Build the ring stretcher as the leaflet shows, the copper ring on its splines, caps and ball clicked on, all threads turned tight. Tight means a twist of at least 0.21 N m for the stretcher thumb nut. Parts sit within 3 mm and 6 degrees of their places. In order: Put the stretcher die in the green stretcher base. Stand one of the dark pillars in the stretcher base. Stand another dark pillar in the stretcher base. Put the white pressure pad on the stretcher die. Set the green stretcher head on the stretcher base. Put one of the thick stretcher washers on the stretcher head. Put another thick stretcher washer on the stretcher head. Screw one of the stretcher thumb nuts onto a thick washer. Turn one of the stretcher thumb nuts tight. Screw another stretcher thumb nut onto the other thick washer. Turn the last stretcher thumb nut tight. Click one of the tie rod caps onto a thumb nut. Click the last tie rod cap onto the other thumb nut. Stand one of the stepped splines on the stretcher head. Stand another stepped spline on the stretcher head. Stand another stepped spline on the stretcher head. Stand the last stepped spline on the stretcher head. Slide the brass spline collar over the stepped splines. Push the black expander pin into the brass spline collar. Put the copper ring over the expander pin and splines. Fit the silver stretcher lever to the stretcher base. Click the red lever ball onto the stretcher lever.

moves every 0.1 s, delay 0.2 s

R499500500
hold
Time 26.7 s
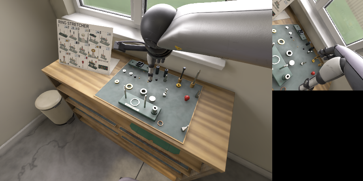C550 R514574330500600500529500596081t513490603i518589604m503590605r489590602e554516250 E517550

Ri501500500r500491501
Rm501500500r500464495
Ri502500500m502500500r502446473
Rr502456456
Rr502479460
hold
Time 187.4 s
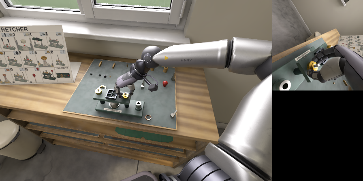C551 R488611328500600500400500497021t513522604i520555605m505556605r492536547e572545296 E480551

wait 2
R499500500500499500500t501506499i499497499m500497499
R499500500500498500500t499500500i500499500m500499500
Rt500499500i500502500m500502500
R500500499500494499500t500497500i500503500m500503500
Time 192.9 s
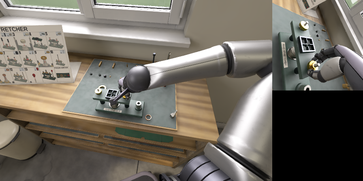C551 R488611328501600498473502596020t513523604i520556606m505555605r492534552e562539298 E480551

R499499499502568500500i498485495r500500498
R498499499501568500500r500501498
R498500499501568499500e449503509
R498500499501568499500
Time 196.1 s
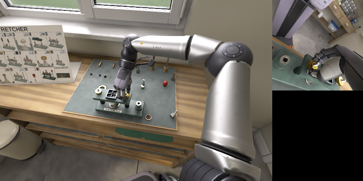C551 R488611329501600500451500413019t516524604i521556606m505555605r492536547e555554310 E480551

Rt500525490i497483494
hold
R500500500500501500500
R500500500500508500500
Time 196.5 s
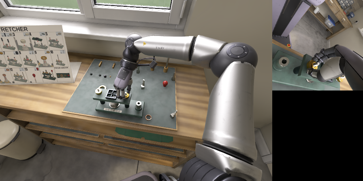C551 R488611329501600500447500415019t516524604i521556606m505555605r492536547e557554309 E480551

R500500500500518500500
R500500499501527500500
R501500499501532500500
R500500499500527500500
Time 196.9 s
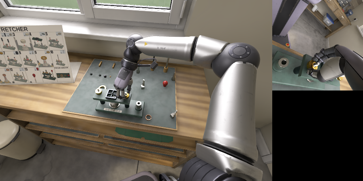C551 R488611329500600499441500419019t515524604i521556606m505555605r492536547e558554309 E480551

hold
R500500500500508500500
hold
hold
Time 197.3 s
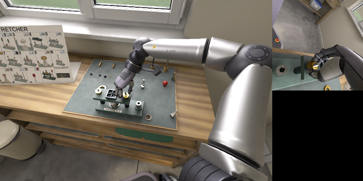C551 R488611329500600500420500440019t514524604i521556606m505556605r492536547e565553305 E480551

Rt500525490
R499500500500501500500
R500500500500508500500
R500500499500518500500
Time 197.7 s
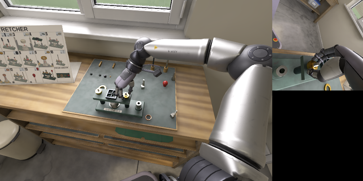C551 R488611329500600500419500442019t514524604i521556606m505556605r492536547e565553305 E480551

R500500499500527500500
R500499499500532500500
R500499499500527500500
Rt503524491m499486494
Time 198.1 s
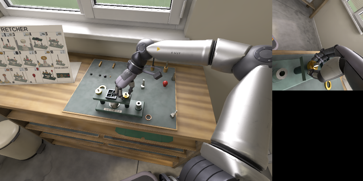C551 R489611329500600500411500454019t512524604i522555606m506556605r492536547e568552303 E480551

hold
hold
hold
hold
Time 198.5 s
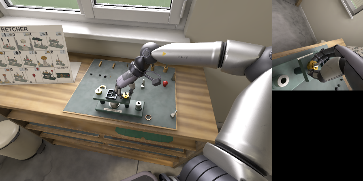C551 R489611329500600500403500476019t512524604i522555606m505556605r492536547e571550300 E480551

Rt502517495i497489497m500491497
R500500500500499500500t501504499i499497499m500498499
R500500500500498500500t500499500i500501500m500501500
R500500500500494500500t500498500i501502500m500502500
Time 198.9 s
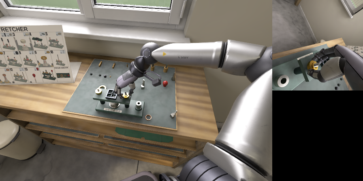C551 R489611329500600500403500476020t512523604i521556606m505556605r492536547e572550300 E480551

R499500500500478499500t499497500i500503500m500503500
R499500499501458499500t500494500i500504500m500505500r500500501
R498500499500443500500i499505500m500506500r500499504
R498499498499435501500i499503500m500504500r500497505
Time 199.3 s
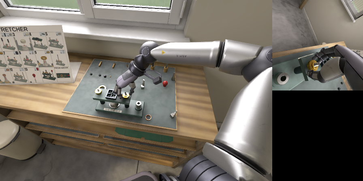C551 R489611329501600500407500464026t512521604i522560606m505560606r492536547e571551301 E480551

R497499498499432501500m500500499r500498506
R497499498499431501500i499499499
R497499497499431500500m500498500r500500503
R497499497499431500500r500500502
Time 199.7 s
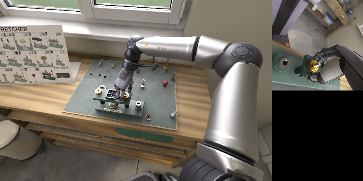C551 R489611328500600500451501413034t513516604i521563606m505563605r492534553e559554308 E480551

R498499498500432500500
R499499499500432500500
R499499499500432500500e464490498
R499499499500435499500e466477491
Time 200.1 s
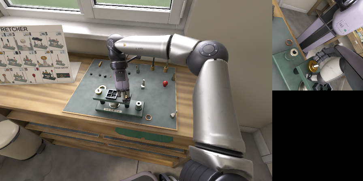C551 R488611328500600500523500403033t513516604i520562605m505562605r492534555e543555313 E480551

R499498498500452499500
hold
R500499499
R500500500500496500500
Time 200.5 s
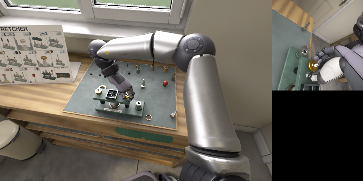C551 R488611328500600500577500436033t513516604i520562605m505562605r492534555e533550312 E480551

hold
hold
hold
R500499499500501500500t500504500i500497500m500495500
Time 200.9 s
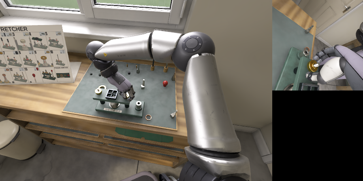C551 R488611328500600500581500441033t513516604i520562605m505562605r492534555e531549311 E480551

R500499499500502500500t500505500i500496500
Rm500495500
R500499499500502500500t500504500i500496501m500495500
R500499499500502500500t500504500i500496501m500495500
R500499499500503500500t500499500i500495500m500499500
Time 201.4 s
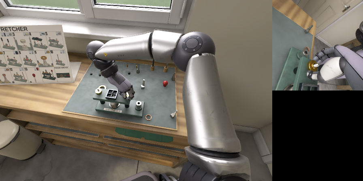C551 R488611328500600500580500440025t513520604i520559605m505557606r492534555e532549311 E480551

Rt500505499i499497499m500497499
R499499499500503500500t501516495i499493497m500492496r500500498
Rt502525492i498490497m500488495
R499499499500504499500t502519494i499492497m500491496r500500497
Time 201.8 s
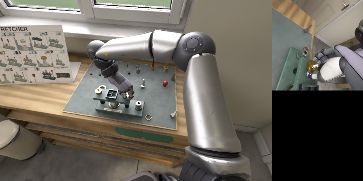C551 R488611328500600500578500438023t513520605i520556606m505556606r492534555e532549311 E480551

R499499499500511499500t502519494i499491497m500490496
R499499499500519500500r500500498
R499499499500525500500r500500498
R500500499500528500500
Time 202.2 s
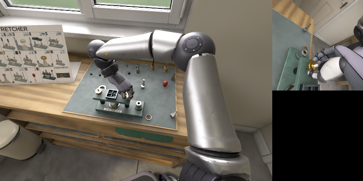C551 R488611328500600500575500434020t513523604i520556605m505555605r492534552e532549311 E480551

R499500499500529500500i498491498r500500498
R499499500500529500500
R499499500500530500500r500501498
R499499500500530500500
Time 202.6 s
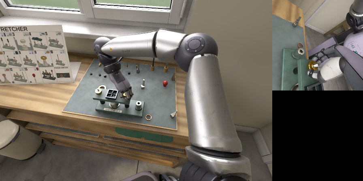C551 R488611328500600500554500416020t513523604i521556605m505555605r492534550e534550311 E480551

R499499500500530500500
R499499500500528500500r500501498
R499499500500520500500
hold
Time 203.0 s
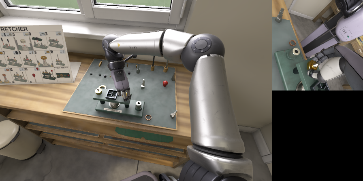C551 R488611328500600500524500403020t513523604i520556605m505555605r492535548e538550312 E480551

hold
hold
hold
R500499500501511500500
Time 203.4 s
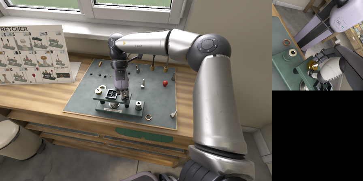C551 R488611329500600499507499400020t513523604i520556605m505555605r492536547e541550311 E480551

R500499500501522500500e518503499
R500499500500530500500i498489497e527510500
R500499500500532500500t502521493i498488496m499488495
R500499500500524500500t502524491i498487495m499487494
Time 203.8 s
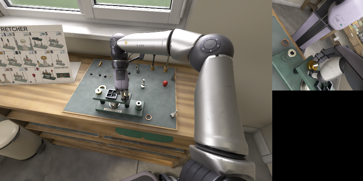C551 R488611329500600500498500400020t513523604i520556605m505555605r492536547e543550311 E480551

Rt502525490i498486495m499486494
R499499500500506500500
hold
Rt501517494i498490497m501490496
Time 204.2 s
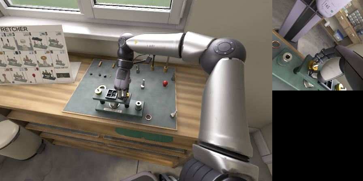C551 R488611329500600500470500405019t513523604i520556605m504555605r492536547e550552311 E480551

Rt501518494
R499499500500502500500t501522492i498487496m501488495
R500500500500511500500t502525491i498486496m500487494e511505499
R500500500500521500500e522509497
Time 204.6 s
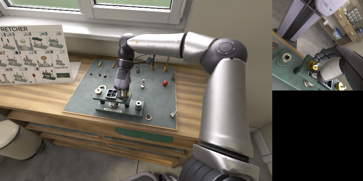C551 R488611329500600500468500405020t513523604i520556605m505555605r492536547e550552311 E480551

R501499500500529500500
R501499499500531500500m500486494
R500499499500524500500
hold
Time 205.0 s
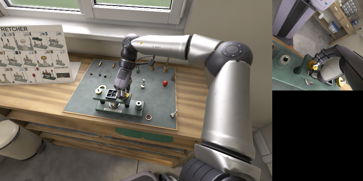C551 R488611329500600500453500412020t513524604i520556605m505555605r492536547e555554310 E480551

hold
hold
hold
hold
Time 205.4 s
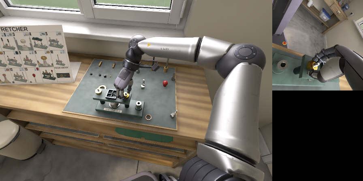C551 R488611329500600499436500423020t513524604i520556605m505555606r492536547e560554308 E480551

R500499499501511500500
R500499499501522499500
R501499499500530500500
R501499499500532500500
R501499499500524500500
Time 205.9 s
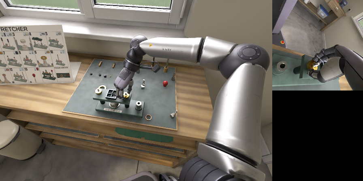C551 R488611329500600500429500430020t513523604i520556605m505555606r492536547e562553307 E480551

hold
R500499499500506500500
hold
hold
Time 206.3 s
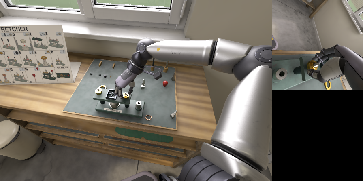C551 R488611329500600500412500452020t513524604i520556605m505555606r492536547e568552303 E480551

hold
R500499499500511500500
R501499499500521500500
R501499498500530500500
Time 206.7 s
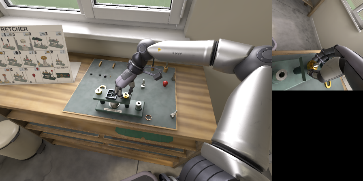C551 R488611329500600500411500454020t513524604i520556605m505555606r492536547e568552303 E480551

R501499498500532500500
R500499498500524500500
R500499499500514500500
hold
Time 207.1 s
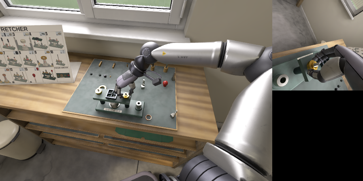C551 R489611329500600500402500482020t513524604i520556605m505555606r492536547e573549298 E480551

hold
hold
hold
Rt501518494i499489497m499489495
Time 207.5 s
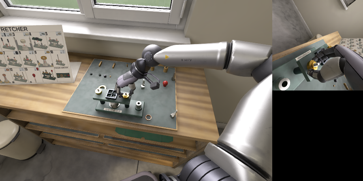C551 R489611329500600500400500490020t513524604i520556605m505555606r492536547e573548297 E480551

R500500499500499499500t500506499i500496499m500496499
R500500499500498499500t500499500i500501500m500501500
R500500499500494500500t500498500i499502500m501502500
R500500499500477500500t500497500i499503500m500503500
R500499499500458500500t500496500i499504500m500504500
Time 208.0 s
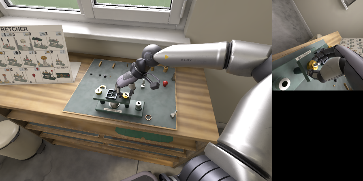C551 R489611329500600500401500490022t513522604i521557606m505556606r492536547e573548298 E480551

R499500499500443500500t500495500i500505500m500505499r500499504
R498499498499435500500m500504499r500498505
R497499498499432501500i500501500m500502499r500498506
R497499498499431501500i500499500r500499505
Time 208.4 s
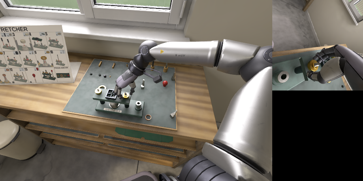C551 R489611329501600500410501456031t513519604i520562606m505561606r492536547e569552302 E480551

R497499498499431501500m500499500
R497499498499431500500r500500502
R498499498499431500500
R498499498499432500500r500500501
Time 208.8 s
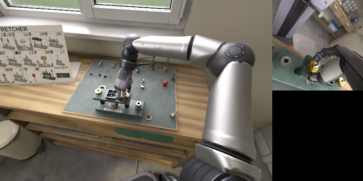C551 R488611328500600500463500407034t513517604i520563606m505563605r492534554e554554310 E480551

R499499498500432500500
R499499498500435500500e466487497
R499498499500452499500
R499498499
